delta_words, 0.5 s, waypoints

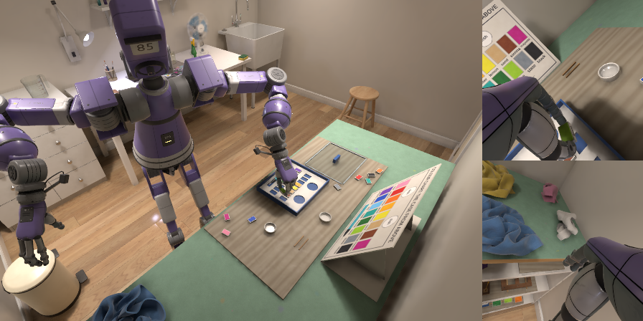R -574 667 421, 0 100 0, 10 0 -100, 96, tips 15 -12 123, 21 106 124, 4 106 125, -13 107 122. L 149 784 722, 0 100 -1, -47 1 88, 15, tips 15 -26 124, 15 -66 125, 6 -45 64, -10 -42 57. Base. Camera 854, -2 65 76, 100 3 0

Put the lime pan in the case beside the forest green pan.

R right 0t500500500i500500500r500500500 L right 2 down 20 away 73 ccw 17 close 15t500492498i501507498m500500500r500501501 B500500500
